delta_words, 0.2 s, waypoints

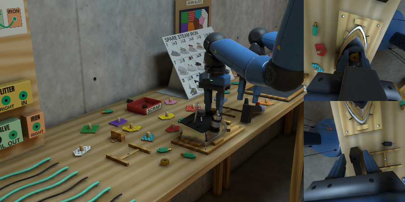R 343 441 1286, -17 96 -20, -76 0 65, 48. L 203 442 1185, 0 100 0, 79 0 -61, 31. Base. Camera 536, -1 33 95, 100 2 0

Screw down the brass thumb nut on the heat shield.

R right 0 L right 1 near 1 ccw 26 open 1 B500500500
